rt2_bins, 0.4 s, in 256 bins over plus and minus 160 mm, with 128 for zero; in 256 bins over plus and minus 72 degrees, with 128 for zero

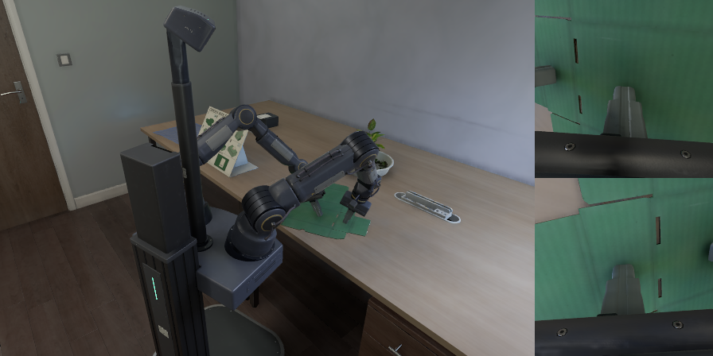R 523 -289 16, -3 31 -95, -14 94 31, 0. L 502 -174 18, 7 -47 -88, -13 87 -47, 0. Base. Camera -651 -725 848, 72 52 -46, 58 -81 0

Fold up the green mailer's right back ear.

0 111 106 128 128 128 108 255 129 107 128 128 128 109 255 128 128 128
